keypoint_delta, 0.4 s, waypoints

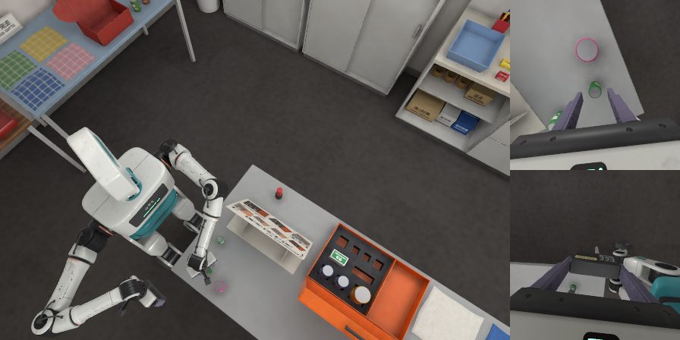R -465 1457 67, 0 100 0, -76 0 64, 104. L -261 1591 183, 0 100 0, -80 0 -60, 58. Base. Camera 1675, -2 92 40, 100 2 0

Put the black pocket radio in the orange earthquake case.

R500499500493500506508500494 L500532500500500500500500500 B500500500
